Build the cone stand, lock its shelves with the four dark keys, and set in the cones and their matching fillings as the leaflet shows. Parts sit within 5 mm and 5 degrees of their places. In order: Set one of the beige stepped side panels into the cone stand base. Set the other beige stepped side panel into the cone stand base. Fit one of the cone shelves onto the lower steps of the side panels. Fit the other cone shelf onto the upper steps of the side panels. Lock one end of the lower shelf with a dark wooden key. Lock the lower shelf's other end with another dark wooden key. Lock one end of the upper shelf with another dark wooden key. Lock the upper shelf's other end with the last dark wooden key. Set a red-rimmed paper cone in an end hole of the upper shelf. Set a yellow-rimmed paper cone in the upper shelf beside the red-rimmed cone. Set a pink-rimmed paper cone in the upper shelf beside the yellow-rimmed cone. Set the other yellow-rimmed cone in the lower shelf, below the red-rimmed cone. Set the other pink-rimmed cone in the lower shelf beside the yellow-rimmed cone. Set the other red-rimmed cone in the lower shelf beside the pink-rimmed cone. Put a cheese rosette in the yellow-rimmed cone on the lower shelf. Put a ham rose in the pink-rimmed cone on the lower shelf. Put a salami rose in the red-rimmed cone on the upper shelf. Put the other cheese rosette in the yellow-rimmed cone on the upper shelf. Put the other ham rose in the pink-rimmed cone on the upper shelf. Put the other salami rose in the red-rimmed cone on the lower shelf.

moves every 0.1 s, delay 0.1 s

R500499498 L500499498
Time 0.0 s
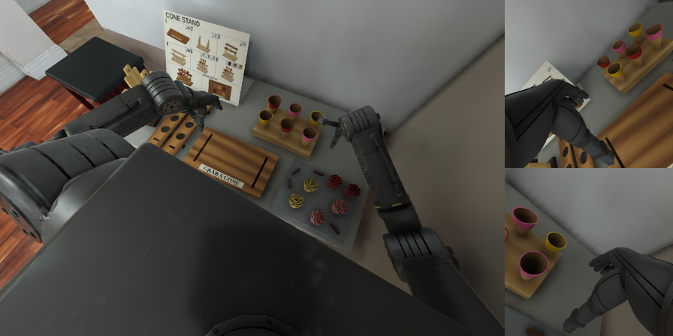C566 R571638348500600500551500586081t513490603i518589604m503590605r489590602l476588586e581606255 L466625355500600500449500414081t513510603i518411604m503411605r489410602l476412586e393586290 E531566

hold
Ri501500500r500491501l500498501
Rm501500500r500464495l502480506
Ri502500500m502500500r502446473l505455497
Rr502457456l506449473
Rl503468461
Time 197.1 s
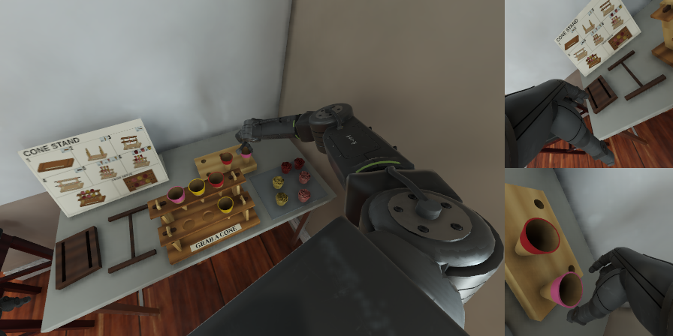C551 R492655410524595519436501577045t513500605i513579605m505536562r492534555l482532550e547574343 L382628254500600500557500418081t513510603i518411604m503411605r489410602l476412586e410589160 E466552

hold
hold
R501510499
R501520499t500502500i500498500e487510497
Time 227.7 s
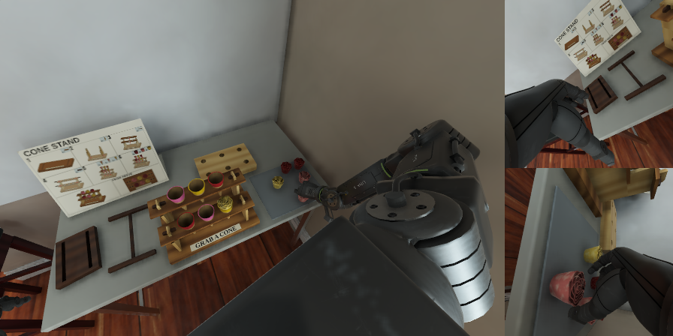C551 R555680364518582554405500532038t513505604i513574606m505536562r492534555l482533550e591573324 L382627254500600500557500418081t513510603i518411604m503411605r489410602l476412586e409589161 E466552

Rt500504500i500496500
R501501499t500504500i500496500
Rt500504500i500496500
Rt500501500i500499500
Rt500503500i500497500m500500499r500500499l501500499
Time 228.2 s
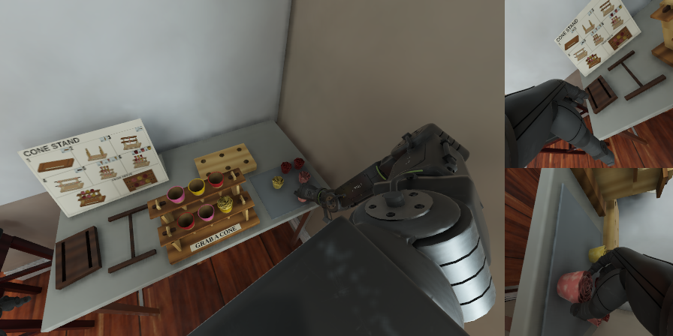C551 R555682364518582554405500532032t513509604i513570606m505536560r492534553l482533548e590574324 L382628254500600500557500418081t513510603i518411604m503411605r489410602l476412586e409589161 E466552

Rm500500498r500500498l501500498
Rt500504500i500496500
Rm500500498r500500498l500500498
R500498499i500496500
R500494499
R500488499m500500499
R500477499
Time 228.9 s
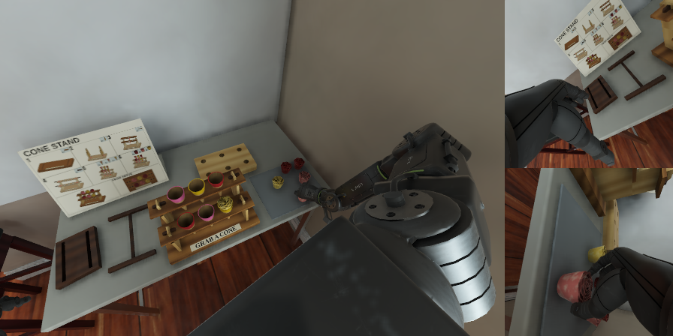C551 R555680364518582554405500532031t513509604i513569606m505536559r492534552l482533547e591573324 L382628254500600500557500418081t513510603i518411604m503411605r489410602l476412586e409589161 E466552

R500469499
R500473499
hold
hold
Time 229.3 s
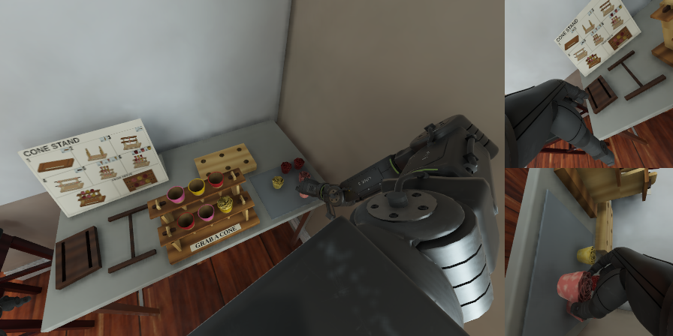C551 R555672364519582554405500532031t513509604i513569606m505536558r492534552l482533547e596566322 L382627254500600500557500418081t513510603i518411604m503411605r489410602l476412586e409589161 E466552

hold
hold
hold
R491488496500499500500
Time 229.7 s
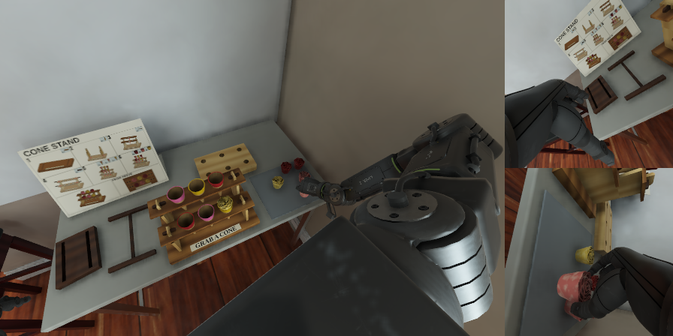C551 R555672364518582554405500532031t513509604i513569606m505536558r492534552l482533547e596566322 L382628254500600500557500418081t513510603i518411604m503411605r489410602l476412586e409589161 E466552

R481477492500498500500
R467467487500497500500
R458465484500496500500
R452464481500496500500t500504500i500496500
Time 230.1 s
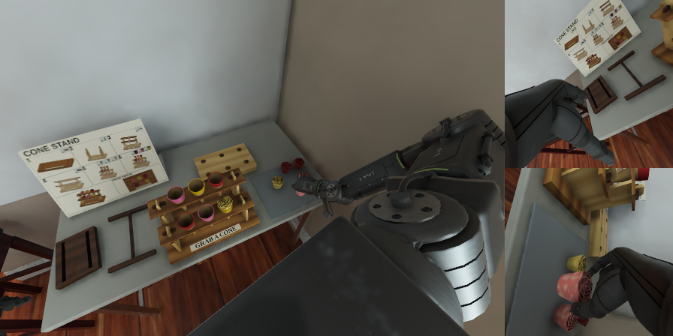C551 R544661360517582555404500529031t513509604i513569606m505536558r492534552l482533547e598562320 L382627254500600500557500418081t513510603i518411604m503411605r489410602l476412586e409589161 E466552

R448464481500495500500
R447465480500495499500
R446466479500495499500
R445469479500495500500
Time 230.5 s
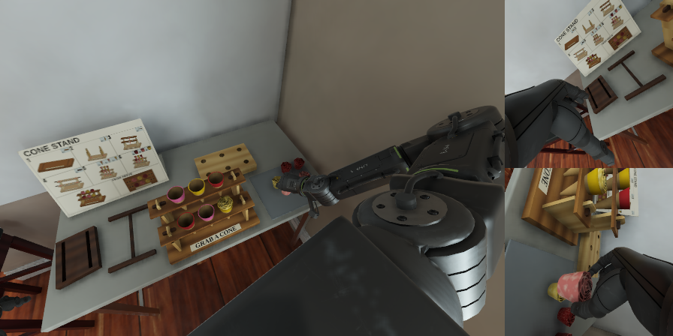C551 R525649353515582556403501524030t513510605i513568606m505536558r492534552l482533547e597561321 L382628254500600500557500418081t513510603i518411604m503411605r489410602l476412586e409589161 E466552

R444471478500495500500e478510519
R442475478500495500500e471513524
R441478478500496500500e464515528
R440483477500496500500e456519529
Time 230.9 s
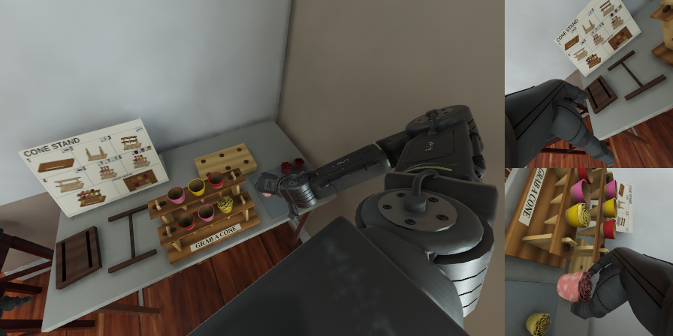C551 R505641346512582556402501519030t513510605i513568606m505536558r492534552l482533547e589566329 L382628254500600500557500418081t513510603i518411604m503411605r489410602l476412586e409589161 E466552

R440486477500496500500e450521528
R444490478500495500500e450518525
R448493480500495500500
R450497480500495500500
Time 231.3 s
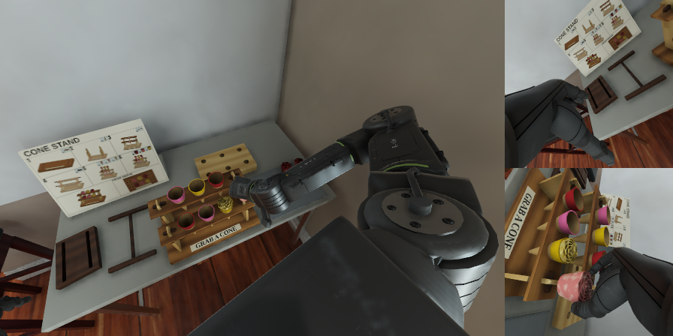C551 R488638339509582557401502514030t513510605i513568606m505536558r492534552l482533547e572572338 L382628254500600500557500418081t513510603i518411604m503411605r489410602l476412586e410589161 E466552

R450499480500496500500
R449501480500496500500
R449503480500496500500e444516506
R455507482500496500500e450514502
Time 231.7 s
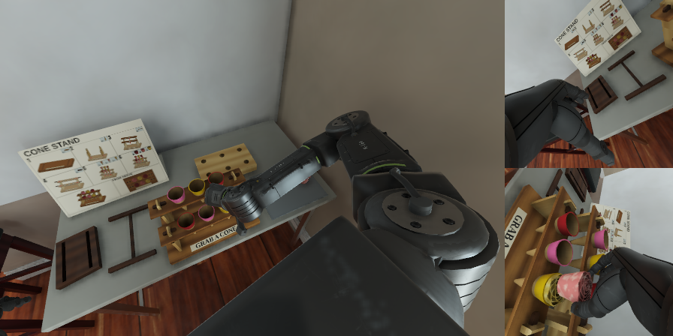C551 R470639333507582557400502509030t513510605i513568606m505536558r492534552l482533547e553579341 L382628254500600500557500418081t513510603i518411604m503411605r489410602l476412586e410589161 E466552

R464510485e459512499
R478508491500498501500
hold
R499501498
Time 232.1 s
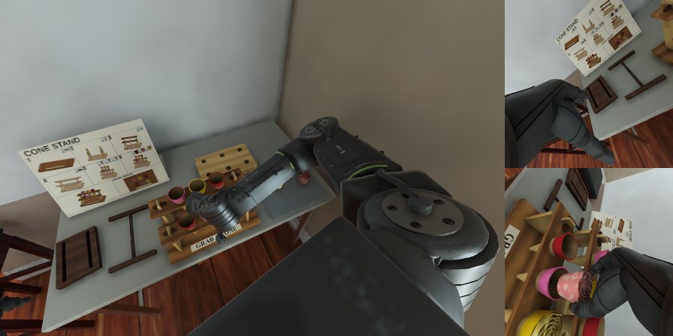C551 R460641329506582557400502507030t513510605i513568606m505536558r492534552l482533547e543582341 L382628254500600500557500418081t513510603i518411604m503411605r489410602l476412586e410589161 E466552

hold
hold
hold
hold
R502500500t499504500
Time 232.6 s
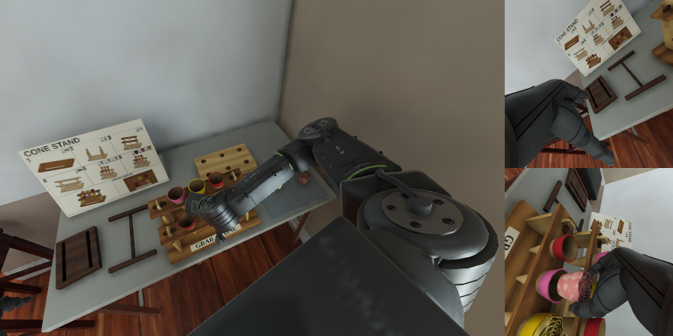C551 R460642329505582557400502506030t513510605i513568606m505536558r492534552l482533547e542582341 L382628254500600500557500418081t513510603i518411604m503411605r489410602l476412586e410589161 E466552

hold
hold
R502499500
hold
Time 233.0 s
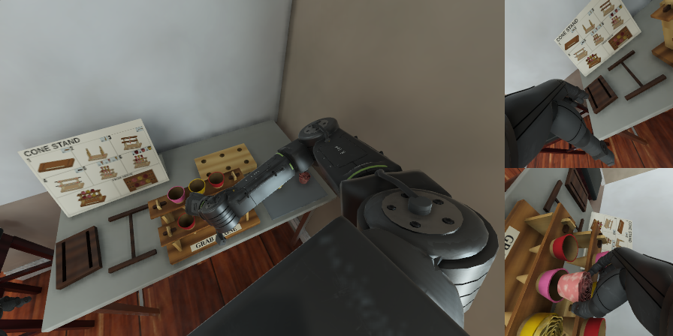C551 R460642329505582557400502506029t512510605i513568606m505536558r492534552l482533547e543582341 L382628254500600500557500418081t513510603i518411604m503411605r489410602l476412586e410589161 E466552

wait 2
R502508500
R502517500499500500500
R502523499
R501521499
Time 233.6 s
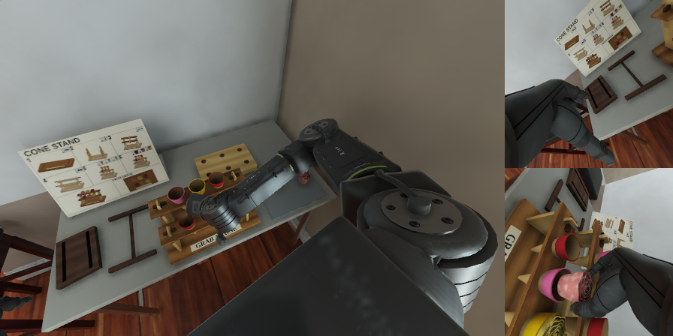C551 R460646329505582557400502506029t512510605i513568606m505536558r492534552l482533547e543584340 L382628254500600500557500418081t513510603i518411604m503411605r489410602l476412586e410589161 E466552

R501517499
R501511500t501503500
R501506499t500501500i500499500
Rt500499500i500501500
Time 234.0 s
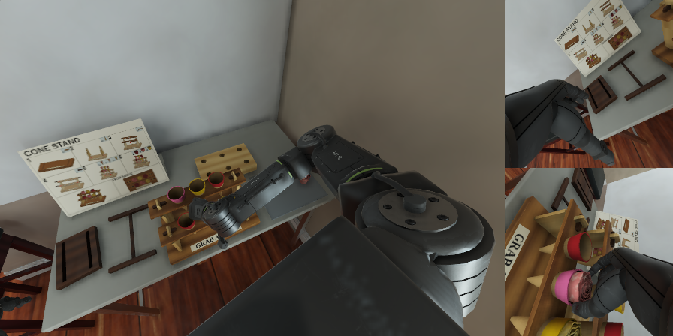C551 R460651329505582556400502506029t512510605i513568606m505536558r492534552l482533547e543587338 L382628254500600500557500418081t513510603i518411604m503411605r489410602l476412586e410589161 E466552

Rt500499500i500502500
Rt500498500i500502500
Rt500497500i500503500
Rt500494500i500505500m500500501r500500501
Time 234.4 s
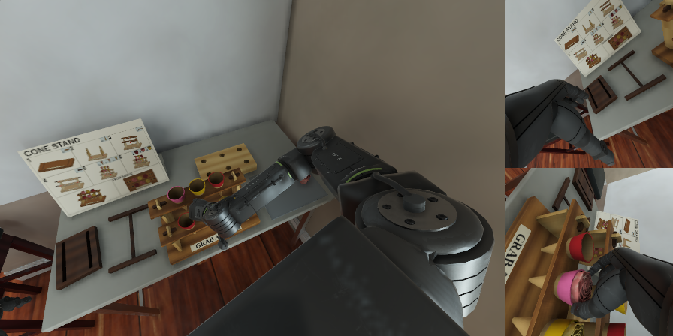C551 R460651329505582556400502506034t512507605i513571606m505536558r492534552l482533547e543587338 L382628254500600500557500418081t513510603i518411604m503411605r489410602l476412586e410589161 E466552

Rt500493500i500507500m500500502r500500502l500500501
Rm500500503
R502499500r500500502l500500501
R502487501t501499500m500500502l500500501
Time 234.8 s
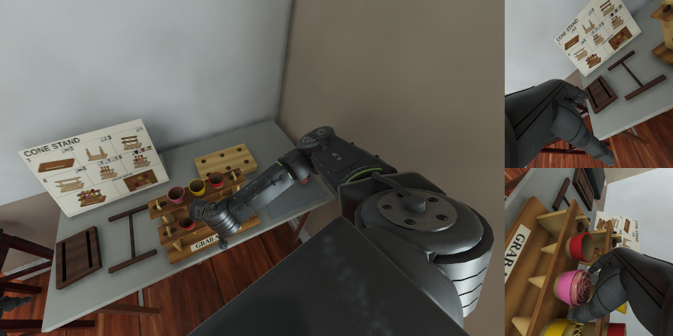C551 R460651329505582556400502506043t512501605i513578606m505536561r492534554l482533548e543587338 L382628254500600500557500418081t513510603i518411604m503411605r489410602l476412586e410589161 E466552

R504473502l500500501e504484508
R510458509498502502500l500500501e515475511
R519452516495505504500l500500501e529469511
R531458528492509507500e547470505
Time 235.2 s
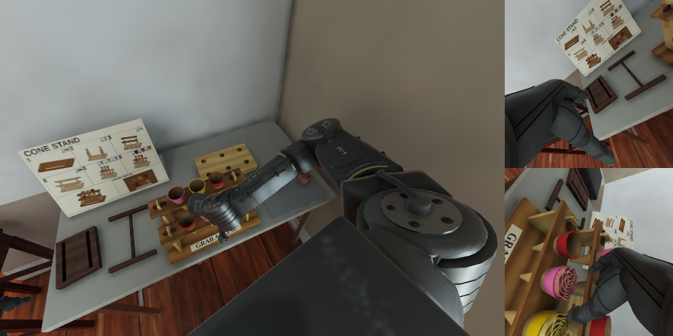C551 R463639332505584555400500508043t513501605i513578606m505536562r492534555l482533549e548580342 L382628254500600500557500418081t513510603i518411604m503411605r489410602l476412586e410589161 E466552

R541469536491511508500e559470499
R548484543490513508500e563473492
R551495546490515507500
R551505547490516506500
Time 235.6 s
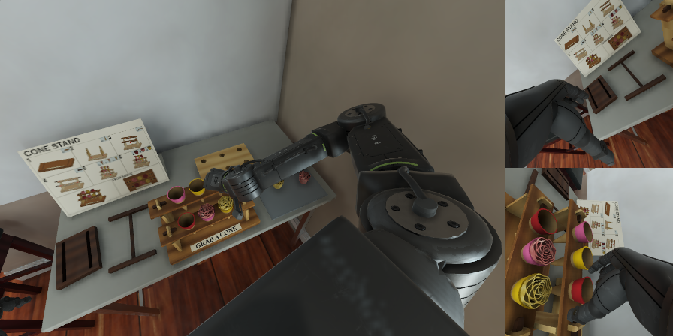C551 R477632345504590544403493523043t513501605i513578606m505536562r492534555l482533550e568570340 L382628254500600500557500418081t513510603i518411604m503411605r489410602l476412586e410589161 E466552

R550511546490517505500
R549516545491517504500
R548518545492518503500
R548521544492519501500
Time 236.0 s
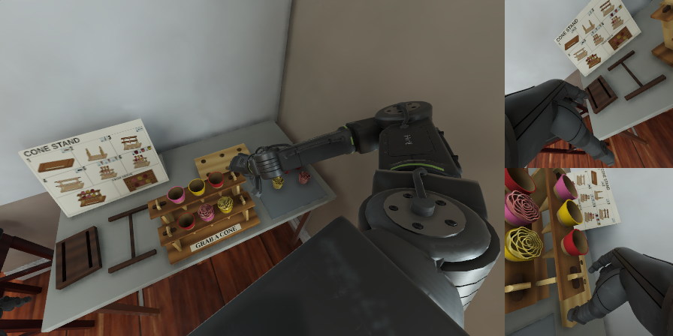C551 R496638363507595531411492546043t513501605i513578606m505536562r492534555l482533550e581566334 L382628254500600500557500418081t513510603i518411604m503411605r489410602l476412586e410589161 E466552

R548522544493521501500
R547523543494521500500e507497496
R545524542495522499500
R543523540496522498500
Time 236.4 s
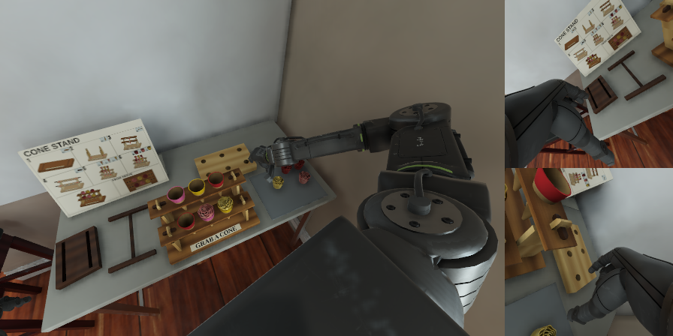C551 R512646378514597520426497567043t513501605i513578606m505536562r492534555l482533550e585565332 L382628254500600500557500418081t513510603i518411604m503411605r489410602l476412586e409589161 E466552

R541524538497523498500
R539524536498523497500
R537525534499523497500
R535525532500522497500
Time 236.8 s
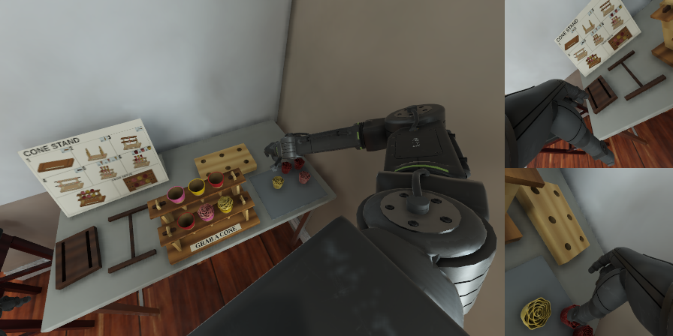C551 R524654389520597513444500583043t513501605i513578606m505536562r492534555l482533550e582568333 L382627254500600500557500418081t513510603i518411604m503411605r489410602l476412586e409589161 E466552

R533526531501522496500
R531528528502522496500e478516508
R528530526502522496500
R523532521503519496500
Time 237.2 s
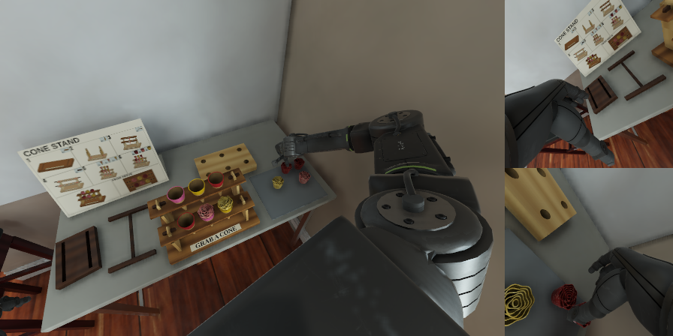C551 R537665400527596507471501596043t513501605i513578606m505536562r492534555l482533550e576573335 L382628254500600500557500418081t513510603i518411604m503411605r489410602l476412586e409589160 E466552

R517533515502514497500
R510524509502508498500
R504513503
hold
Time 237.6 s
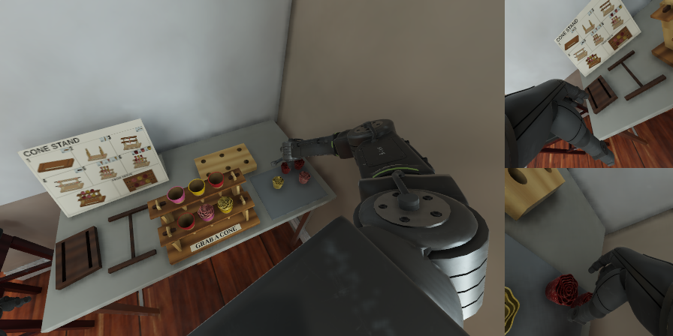C551 R541673403530595506480500598043t513501605i513578606m505536562r492534555l482533550e569580335 L382628254500600500557500418081t513510603i518411604m503411605r489410602l476412586e410589160 E466552

hold
hold
hold
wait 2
R499499499
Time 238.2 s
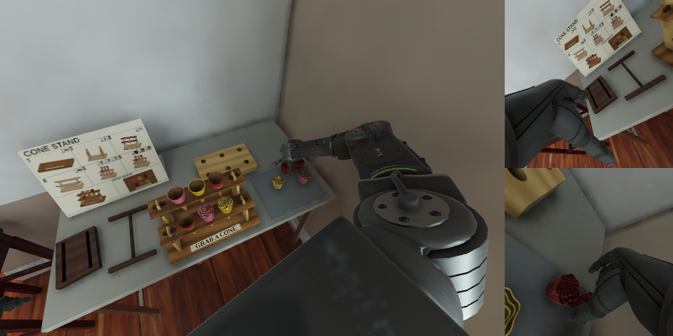C551 R540673403530595506480500598043t513501605i513578606m505536562r492534555l482533550e569580336 L382628254500600500557500418081t513510603i518411604m503411605r489410602l476412586e410589160 E466552

hold
hold
hold
R501511499
R501521498t500501500i500499500
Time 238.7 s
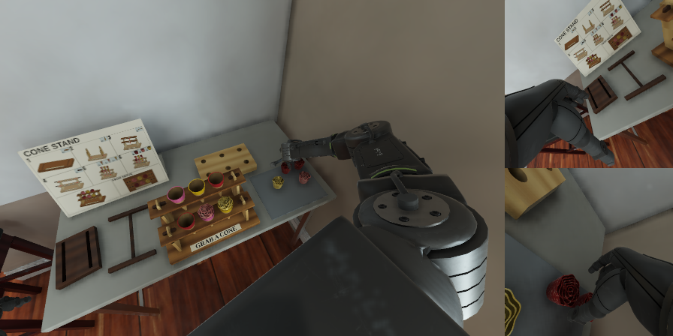C551 R540674403530595506480500598043t513501605i513578606m505536562r492534555l482533550e568581336 L382628254500600500557500418081t513510603i518411604m503411605r489410602l476412586e410589160 E466552

R501525498t500503500i500497500
R500521498
R500513499t500503500i500497500
Rt500503500i500497500
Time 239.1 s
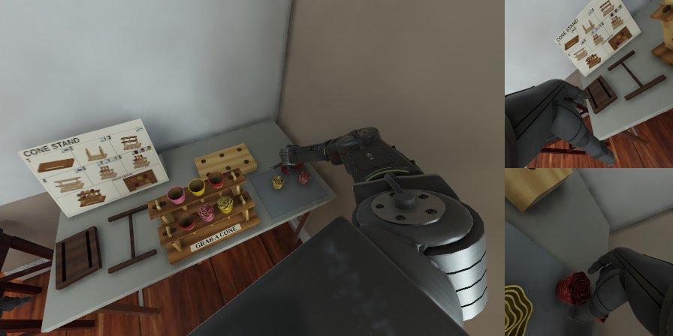C551 R540681403530595506480500598039t513503605i513575606m505536562r492534555l482533550e564586335 L382628254500600500557500418081t513510603i518411604m503411605r489410602l476412586e410589160 E466552

Rt500503500
Rt500503500i500497500
Rt500503500i500497500
Rt500503500
Rt500503500i500497500
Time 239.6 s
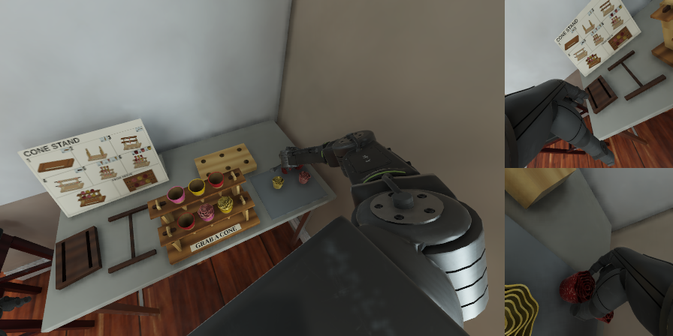C551 R540682403530595506480500598033t513508605i513570606m505536562r492534555l482533550e563586335 L382628254500600500557500418081t513510603i518411604m503411605r489410602l476412586e410589160 E466552

Rt500499500
Rt500501500i500499500
R501498499t500503500i500498500m500500498r499500499l500500499
R501494499t500504500r499500498l500500498
R501488499t500504500i500498500m500500498r500500498
R500476499i500497500m500500498r500501498
R500468499l501500499
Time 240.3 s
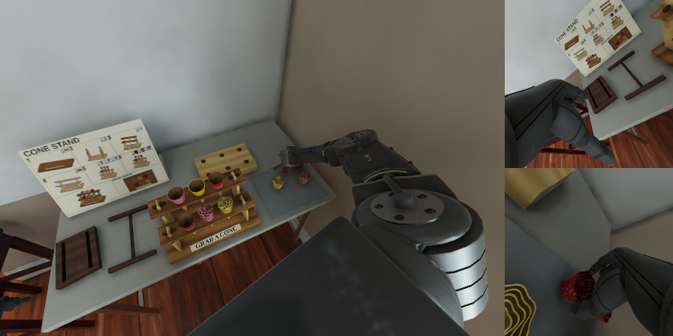C551 R540678403530595506480500598031t513509605i513570606m505536560r492534553l482533548e566584335 L382628254500600500557500418081t513510603i518411604m503411605r489410602l476412586e410589160 E466552

R501473499
hold
hold
hold
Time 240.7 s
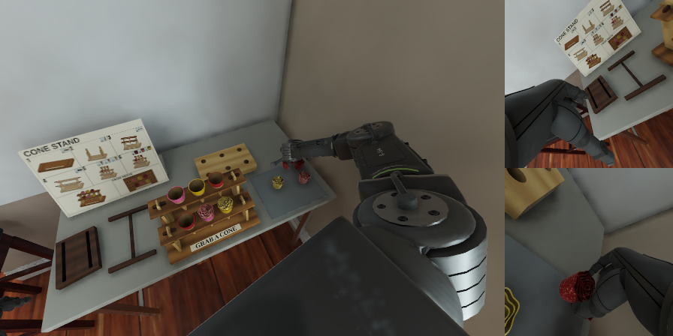C551 R540672403530595506480500598031t513509605i513570606m505536559r492535552l482533547e570580335 L382628254500600500557500418081t513510603i518411604m503411605r489410602l476412586e409589161 E466552

hold
R491489493500496500500
R482479486500492500500e510485502
R472468479500488500500
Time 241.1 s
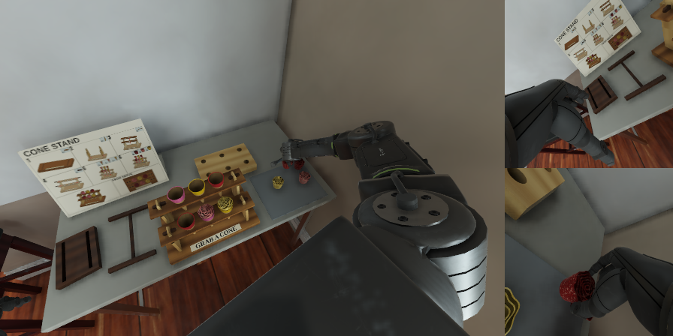C552 R539670402530595507478500598031t513509605i513569606m505536559r492535552l482533547e572578335 L382628254500600500557500418081t513510603i518411604m503411605r489410602l476412586e410589160 E466552

R466462475500485500500
R462458473500483500500
R460456472500483500500
R460456471500483500500
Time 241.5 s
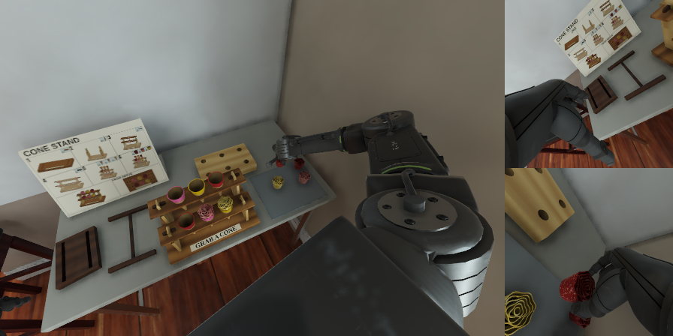C551 R525655393528595513459500591031t513509605i513569606m505536559r492535552l482533547e577571335 L382628254500600500557500418081t513510603i518411604m503411605r489410602l476412586e409589160 E466552

R459457471500483501500
R458458470499482501500
R456460469499482501500e498487504
R454464468499482500500t499503500i500497500e492489507
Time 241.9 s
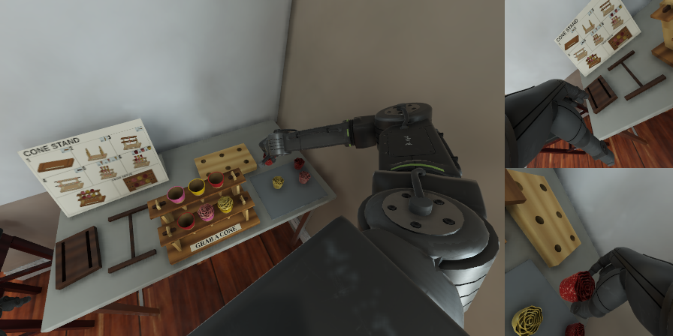C551 R511641384525595518441500581031t513510605i513569606m505536559r492535552l482533547e579566335 L382628254500600500557500418081t513510603i518411604m503411605r489410602l476412586e409589161 E466552

R452467467500482500500
R451471466500482500500
R452475466500482501500t500503499
R460481471499483501500
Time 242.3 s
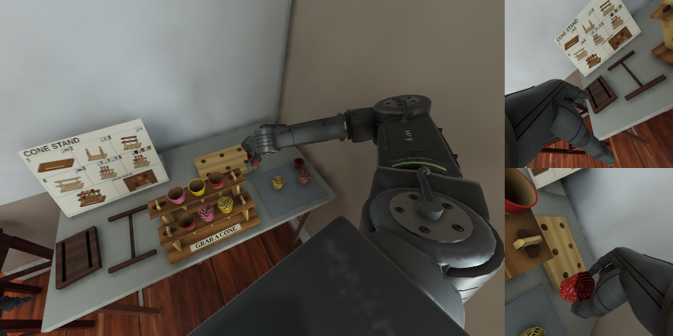C551 R494631372520595523425500566030t512510605i513569606m505536559r492535552l482533547e574564338 L382628254500600500557500418081t513510603i518411604m503411605r489410602l476412586e410589161 E466552

R469486477499483501500t501503500
R473490480500483500500
R471492478500482500500i501496499e484497507
R465492474500483500500e477499509
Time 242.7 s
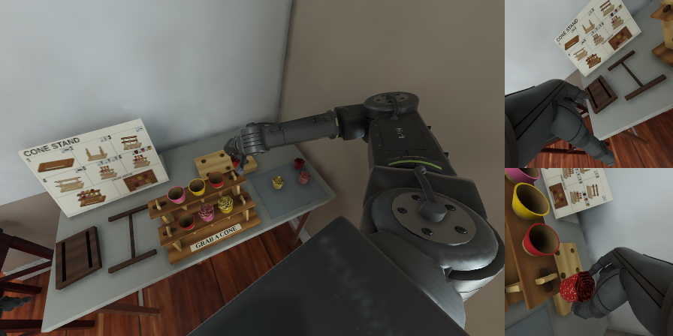C551 R484627366516595526415500552030t513510605i513569606m505536559r492535552l482533547e570564340 L382628254500600500557500418081t513510603i518411604m503411605r489410602l476412586e410589161 E466552

R460493472500484501500t500504500i500496500e472500510
R462498473499487501500
R468502478499490501500
R481503485500494500500
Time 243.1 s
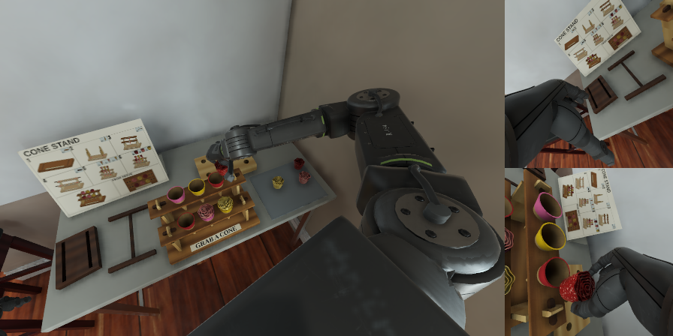C551 R470626356510595528406500534029t513510605i513568606m505536559r492535552l482533547e561565343 L382628254500600500557500418081t513510603i518411604m503411605r489410602l476412586e410589161 E466552

hold
R499500498
hold
hold
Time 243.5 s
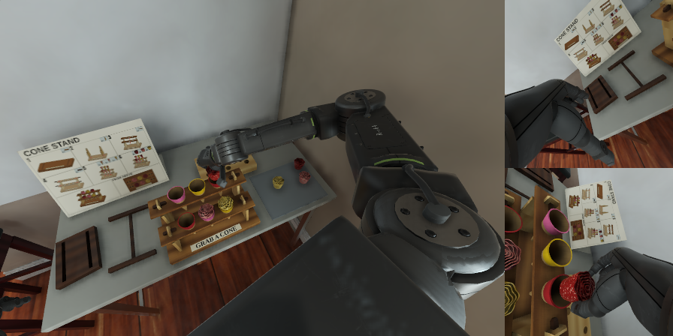C551 R467626354509595529405500532029t513510605i513568606m505536559r492535552l482533547e558565344 L382628254500600500557500418081t513510603i518411604m503411605r489410602l476412586e410589160 E466552

hold
hold
R501508499499500500500
R502517499
R502523499
